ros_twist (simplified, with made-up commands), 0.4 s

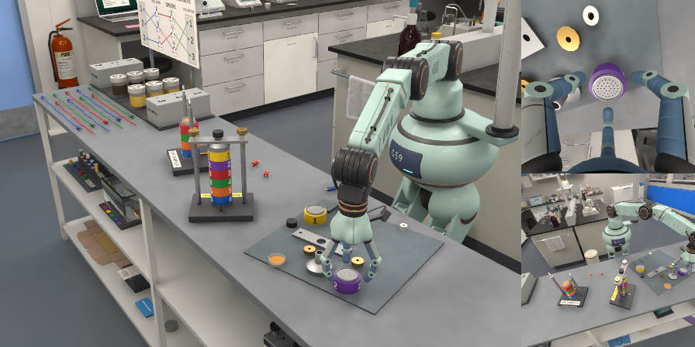R 572 401 52, 1 0 -100, 49 87 0, 72, tips 0 -44 147, 38 22 147, -38 22 147. Base. Camera 1186 1220 783, -40 -81 -44, -89 45 -2

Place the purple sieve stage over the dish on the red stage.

twist: {linear: {x: -0.001, y: 0.000, z: -0.053}, angular: {x: 0.00, y: 0.00, z: 0.00}}
gripper: {position: 0.062}
thumb: {thumb_x: 0.000, thumb_y: 0.013, thumb_z: 0.000}
index: {index_x: -0.009, index_y: -0.007, index_z: 0.000}
middle: {middle_x: 0.011, middle_y: -0.005, middle_z: 0.000}
cmd_vel: {linear: {x: 0.000, y: 0.000}, angular: {z: 0.000}}
